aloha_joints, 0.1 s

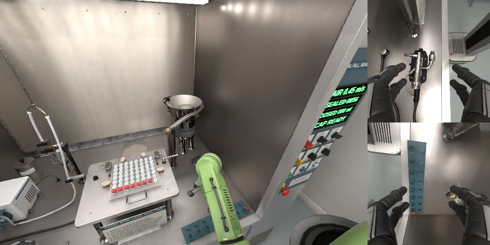R joints 8 -39 92 61 45 -135 33, 453 -272 187, 12 -11 -99, 98 14 11, 87, tips 19 -52 147, 18 51 147, -18 52 147, -18 -52 147. L joints 41 13 72 6 80 -144 19, 465 412 155, -1 -50 -86, -100 1 0, 94, tips 19 55 146, 18 -55 147, -18 -55 146, -18 55 146. Torso joints 741. Base. Head -21 31. Camera 116 -31 831, 80 -31 -52, -36 -93 0
[0.723, 0.220, 1.262, 0.109, 1.398, -2.505, 0.339, 0.74, 0.019, 0.055, 0.146, 0.018, -0.055, 0.147, -0.018, -0.055, 0.146, -0.018, 0.055, 0.146, 0.140, -0.676, 1.602, 1.065, 0.784, -2.352, 0.572, 0.69, 0.019, -0.052, 0.147, 0.018, 0.051, 0.147, -0.018, 0.052, 0.147, -0.018, -0.052, 0.147, 0.741, 0.000, 0.000, 0.000, -0.367, 0.540]

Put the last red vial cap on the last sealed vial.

[0.722, 0.219, 1.263, 0.110, 1.397, -2.505, 0.339, 0.75, 0.019, 0.055, 0.146, 0.018, -0.055, 0.147, -0.018, -0.056, 0.147, -0.018, 0.055, 0.146, 0.252, -0.659, 1.522, 1.040, 0.785, -2.290, 0.496, 0.69, 0.019, -0.052, 0.147, 0.018, 0.052, 0.147, -0.018, 0.051, 0.147, -0.018, -0.051, 0.147, 0.741, 0.000, 0.000, 0.000, -0.365, 0.541]
